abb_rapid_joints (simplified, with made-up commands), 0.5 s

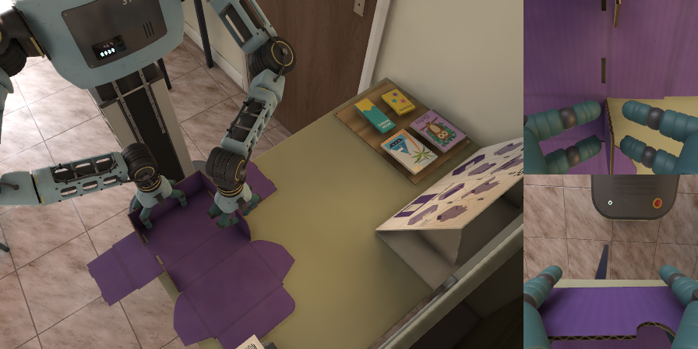R joints 60 42 -104 117 55 -73 -7, 303 -116 11, -3 0 -100, -2 100 0, 95, tips 19 -56 132, 19 55 130, -19 53 132, -19 -54 132. L joints 49 14 -72 80 50 -89 -28, 452 26 34, 0 0 -100, -4 100 0, 17, tips 19 17 109, 19 -16 109, -19 -16 109, -19 16 109. Torso joints 772. Base. Camera 901 -170 938, -47 29 -83, 59 81 -5
T_ROB_R: MoveAbsJ [60.3,41.7,-103.7,117.5,55.3,-73.1,-7.4], v10, fine, tool0;
T_ROB_R: g_MoveTo 95.2;
T_ROB_R: Set_thumb [18.6,-55.9,131.5];
T_ROB_R: Set_index [18.6,55.5,130.5];
T_ROB_R: Set_middle [-18.6,53.4,131.8];
T_ROB_R: Set_ring [-18.6,-53.5,131.9];
T_ROB_L: MoveAbsJ [48.7,14.1,-71.6,80.1,49.5,-88.6,-27.7], v10, fine, tool0;
T_ROB_L: g_MoveTo 16.6;
T_ROB_L: Set_thumb [18.6,16.8,109.4];
T_ROB_L: Set_index [18.6,-16.0,109.0];
T_ROB_L: Set_middle [-18.6,-16.0,109.0];
T_ROB_L: Set_ring [-18.6,16.4,109.0];
Set_torso [771.5];
Set_base [0.0,0.0,0.0];

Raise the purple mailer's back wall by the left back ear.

T_ROB_R: MoveAbsJ [59.8,41.0,-103.6,114.5,56.9,-71.8,-9.6], v30, fine, tool0;
T_ROB_R: g_MoveTo 96.2;
T_ROB_R: Set_index [18.6,56.3,131.1];
T_ROB_R: Set_middle [-18.6,44.7,133.2];
T_ROB_R: Set_ring [-18.6,-42.1,133.8];
T_ROB_L: MoveAbsJ [48.9,13.7,-71.5,79.3,49.7,-88.5,-28.1], v10, fine, tool0;
T_ROB_L: g_MoveTo 16.8;
T_ROB_L: Set_thumb [18.6,16.4,108.7];
T_ROB_L: Set_index [18.6,-16.3,109.1];
T_ROB_L: Set_middle [-18.6,-13.7,110.6];
T_ROB_L: Set_ring [-18.6,13.9,110.6];
Set_torso [770.5];
Set_base [0.0,0.1,0.0];
